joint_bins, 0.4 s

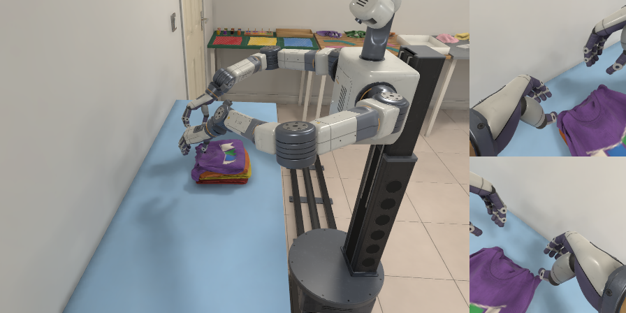R joints 79 45 -85 97 57 -45 56, 652 -120 168, 10 29 -95, 97 19 15, 34, tips 15 22 124, 21 71 125, 4 72 125, -13 72 121, -28 74 109. L joints 92 34 -103 97 50 -44 77, 642 44 166, 10 -28 -95, -97 18 -16, 35, tips 15 -22 124, 21 -72 125, 4 -72 125, -12 -72 121, -28 -74 109. Torso joints 673. Base. Camera 527 1089 816, -2 -84 -55, -100 2 1

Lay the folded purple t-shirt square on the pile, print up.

129 132 129 134 124 125 132 120 128 123 128 128 133 128 128 133 128 128 133 128 128 133 128 129 132 129 133 127 125 131 118 128 133 128 128 123 128 128 123 128 128 123 128 128 123 128 128 128 128 128
